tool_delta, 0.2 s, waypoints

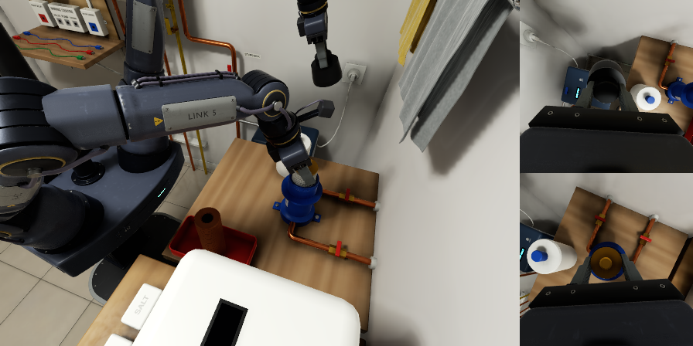R 109 439 398, 45 89 8, 17 0 -99, 53. L 178 327 708, 37 93 4, -16 10 -98, 43. Camera 615, 1 75 66, 100 -2 0

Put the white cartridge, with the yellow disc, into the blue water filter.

R497500506500500500487 L500500500500500500487
